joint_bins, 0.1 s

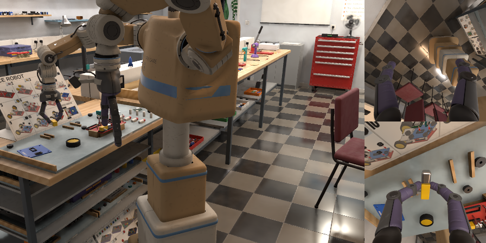R joints 92 54 -124 61 -61 16 -94, 402 -541 72, 1 0 -100, -96 -27 -1, 12, tips 0 -14 145, 0 15 146. L joints 141 46 -124 129 -74 29 -104, 304 310 300, 0 0 -100, 0 -100 0, 126, tips 0 75 146, 0 -74 147. Torso joints 609. Base. Camera 462 1099 588, -38 -87 -32, -92 40 2

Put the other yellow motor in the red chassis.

135 128 132 140 120 124 136 0 128 128 128 128 128 128 128 128 128 128 128 128 128 255 128 128 128 128 128 128 128 128 128 128
